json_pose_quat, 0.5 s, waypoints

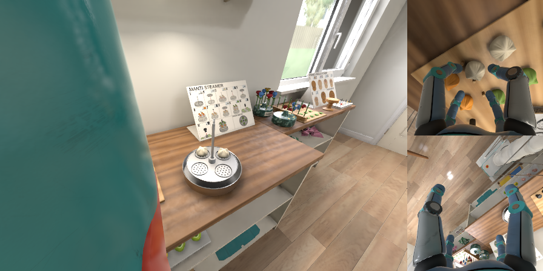R 412 -74 505, 0 0 -100, 0 100 0, 126, tips 0 -73 123, 72 0 123, 0 72 123, -72 0 123. L -301 543 69, 0 0 -100, -25 97 0, 63, tips 0 38 123, 38 0 123, 0 -38 123, -38 0 123. Base. Head 60 32. Camera 120 78 428, 42 74 -53, 87 -50 0
{"right": {"position": [0.412, -0.074, 0.505], "rotation": [0.001, 0.000, -1.000, 0.000], "gripper": 0.126, "thumb": [0.000, -0.073, 0.123], "index": [0.072, 0.000, 0.123], "middle": [0.000, 0.072, 0.123], "ring": [-0.072, 0.000, 0.123]}, "left": {"position": [-0.301, 0.543, 0.069], "rotation": [0.000, 0.125, -0.992, 0.001], "gripper": 0.063, "thumb": [0.000, 0.038, 0.123], "index": [0.038, 0.000, 0.123], "middle": [0.000, -0.038, 0.123], "ring": [-0.038, 0.000, 0.123]}, "base": [0.000, 0.000, 0.000], "head": [1.048, 0.557]}

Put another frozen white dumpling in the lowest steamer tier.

{"right": {"rotation": [0.002, 0.000, -1.000, 0.000]}, "left": {"position": [-0.301, 0.543, 0.066], "rotation": [0.000, 0.309, -0.951, 0.000], "gripper": 0.064, "index": [0.039, 0.000, 0.123]}, "head": [1.046, 0.558]}
